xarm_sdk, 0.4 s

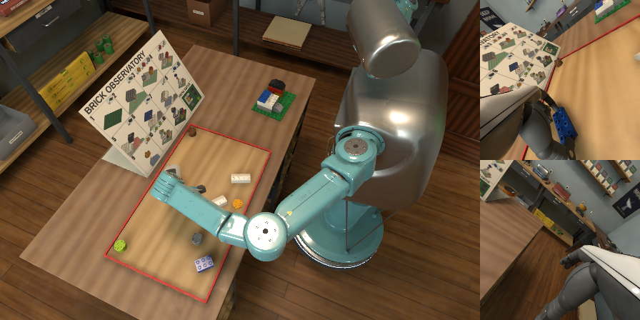R 419 -420 204, 0 0 -100, 98 -20 0, 96, tips 15 -12 123, 21 106 124, 4 106 125. L 593 392 14, 0 0 -100, -64 77 0, 37, tips 14 -10 115, 15 -82 114, 6 -44 68. Base. Camera 229 743 888, 21 -51 -83, -92 -40 1
right.set_servo_cartesian([419.0, -420.5, 204.1, -180.0, -0.2, 78.5])
right.set_gripper_position(850)
right.move_thumb(15.0, -12.0, 123.1)
right.move_index(21.2, 105.6, 124.2)
right.move_middle(4.0, 106.3, 125.3)
left.set_servo_cartesian([592.9, 391.5, 13.5, 179.9, -0.1, -140.5])
left.set_gripper_position(330)
left.move_thumb(14.3, -10.4, 114.6)
left.move_index(15.3, -81.8, 114.1)
left.move_middle(6.2, -43.6, 67.7)
base.move(0.0, 0.0, 0.0)

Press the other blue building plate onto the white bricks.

right.set_servo_cartesian([419.3, -420.3, 204.2, -180.0, -0.2, 78.5])
left.set_servo_cartesian([589.2, 380.0, 52.5, 180.2, -0.3, -141.8])
left.set_gripper_position(172)
left.move_thumb(15.0, -15.8, 114.3)
left.move_index(15.7, -77.4, 113.6)
left.move_middle(6.2, -44.1, 67.0)
